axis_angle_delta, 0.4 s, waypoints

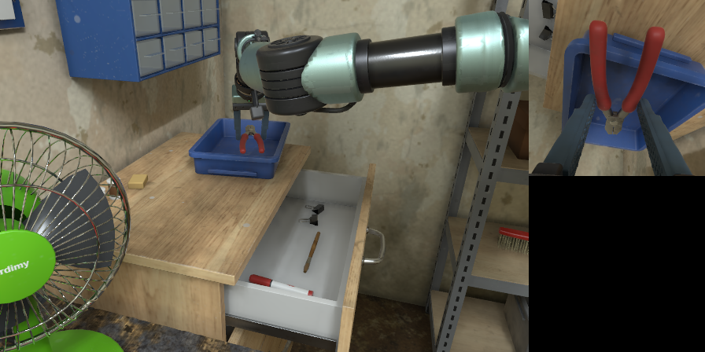R 542 -386 251, 17 -47 -87, 93 36 0, 48. Camera 247 468 558, 27 -87 -42, -96 -30 1

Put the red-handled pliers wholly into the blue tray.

position: 1.7 -8.9 -0.2; rotation: -0.21 -0.13 -0.97 0.7; gripper: 3.8
